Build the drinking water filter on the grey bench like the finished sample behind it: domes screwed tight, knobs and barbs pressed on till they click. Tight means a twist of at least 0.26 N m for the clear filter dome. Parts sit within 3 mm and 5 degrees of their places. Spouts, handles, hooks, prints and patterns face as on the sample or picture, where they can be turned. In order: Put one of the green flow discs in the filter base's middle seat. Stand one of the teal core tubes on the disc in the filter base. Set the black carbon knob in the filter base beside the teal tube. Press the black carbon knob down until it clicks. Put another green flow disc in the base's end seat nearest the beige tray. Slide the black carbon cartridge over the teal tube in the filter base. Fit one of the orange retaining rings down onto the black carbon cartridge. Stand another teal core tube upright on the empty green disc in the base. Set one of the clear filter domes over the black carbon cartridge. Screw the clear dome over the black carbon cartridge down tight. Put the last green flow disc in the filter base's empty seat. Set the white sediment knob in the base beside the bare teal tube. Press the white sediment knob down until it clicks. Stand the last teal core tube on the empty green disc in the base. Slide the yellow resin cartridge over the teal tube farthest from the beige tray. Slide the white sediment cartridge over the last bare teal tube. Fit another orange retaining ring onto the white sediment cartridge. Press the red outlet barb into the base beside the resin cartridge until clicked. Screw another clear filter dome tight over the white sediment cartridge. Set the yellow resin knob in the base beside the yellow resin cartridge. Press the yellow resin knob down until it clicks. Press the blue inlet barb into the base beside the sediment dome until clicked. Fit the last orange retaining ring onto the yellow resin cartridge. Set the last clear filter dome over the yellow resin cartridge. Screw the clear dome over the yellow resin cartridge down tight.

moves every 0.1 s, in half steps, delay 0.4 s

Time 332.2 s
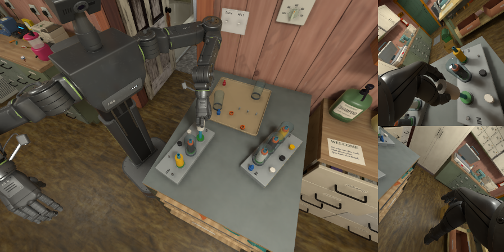C555 R402620279500600500575500434081t513490603i518589604m503590605r489590602l476588586e318605314 L509654366503600500503500600027t512482604i520443605m505441605r492464547l481465542e524601462

L499546502e503510488
L499526502e502504492
hold
hold
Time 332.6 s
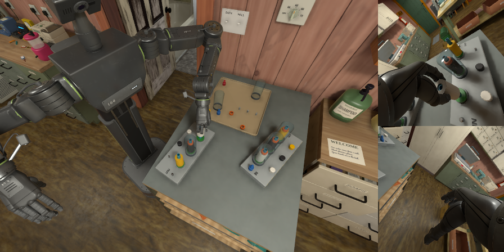C555 R402620279500600500575500434081t513490603i518589604m503590605r489590602l476588586e318605314 L509666366503600500503500600027t512482604i520443605m505441605r492464547l482465542e525606460

hold
hold
Lt501492499i499504500m500505499
L499498502t501500500i500501500m500501500
